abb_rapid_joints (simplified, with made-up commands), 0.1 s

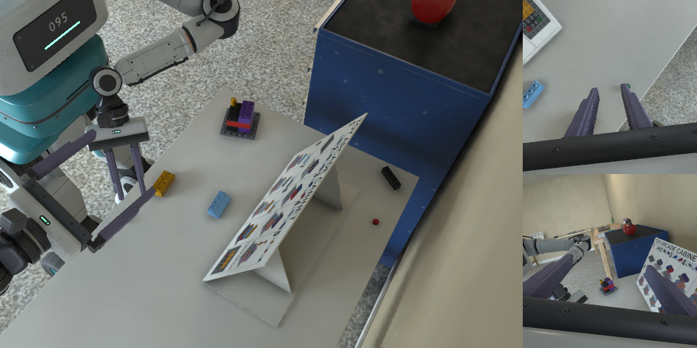R joints 32 49 -2 97 -49 81 -32, 456 -198 1127, 11 99 -7, 92 -13 -37, 128. L joints 80 9 -103 124 -140 75 78, 346 -104 836, 41 -39 -82, -70 -72 0, 39. Torso joints 321. Base. Camera 893 -520 1824, -26 51 -82, 86 50 4
T_ROB_R: MoveAbsJ [32.3,48.7,-2.0,97.0,-48.6,80.8,-31.8], v10, fine, tool0;
T_ROB_R: g_MoveTo 128.0;
T_ROB_L: MoveAbsJ [80.0,9.5,-102.7,123.6,-140.3,74.8,78.2], v10, fine, tool0;
T_ROB_L: g_MoveTo 39.2;
Set_torso [320.5];
Set_base [0.0,0.0,0.0];

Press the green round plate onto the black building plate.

T_ROB_R: MoveAbsJ [32.3,48.7,-2.0,97.1,-48.6,80.7,-31.9], v10, fine, tool0;
T_ROB_L: MoveAbsJ [77.3,3.0,-104.5,116.7,-142.8,73.6,79.2], v300, fine, tool0;
